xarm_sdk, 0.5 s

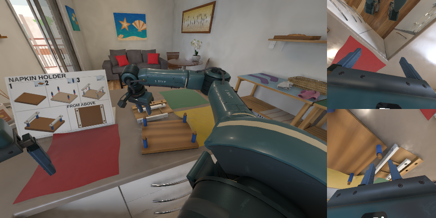R 480 -381 1004, 9 -31 -95, 96 26 0, 38. L 350 40 1104, 0 0 -100, 0 100 0, 110. Base. Head -49 33. Camera 88 -67 1332, 55 -64 -54, -76 -65 0
right.set_servo_cartesian([479.7, -380.8, 1003.9, 179.7, 18.6, 105.3])
right.set_gripper_position(291)
left.set_servo_cartesian([350.4, 39.7, 1104.3, -180.0, 0.0, -179.9])
left.set_gripper_position(850)
base.move(0.0, 0.0, 0.0)
head.move(-49.1, 32.6)

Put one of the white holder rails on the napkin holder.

right.set_servo_cartesian([490.7, -423.6, 984.3, 178.3, 7.2, 77.6])
left.set_servo_cartesian([350.4, 39.5, 1104.2, -180.0, 0.0, -179.9])
